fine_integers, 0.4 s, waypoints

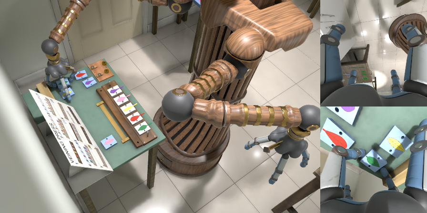R 751 -373 21, -1 0 -100, 100 -3 -1, 75, tips 0 -48 179, 140 0 163, 0 47 179, -146 0 157. L 148 625 346, 0 0 -100, 68 -74 0, 195, tips 0 110 179, 110 0 179, 0 -110 179, -110 0 179. Camera 831 803 1383, -31 -47 -83, -88 48 6
75122,-37285,2068,-22469,-21884,32,7548,0,-4775,17866,14006,1,16273,-32,4733,17868,-14556,2,15743,14824,62546,34561,-29255,-11427,3,19540,0,10976,17882,10984,0,17878,0,-10985,17878,-10983,0,17879

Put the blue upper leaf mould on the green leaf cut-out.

75147,-37225,1976,-22474,-21891,19,7285,0,-4575,17866,14569,1,15707,-32,4533,17868,-14536,3,15772,14797,62549,34559,-29264,-11429,8,19540,0,10979,17881,10986,0,17877,0,-10986,17877,-10986,0,17877
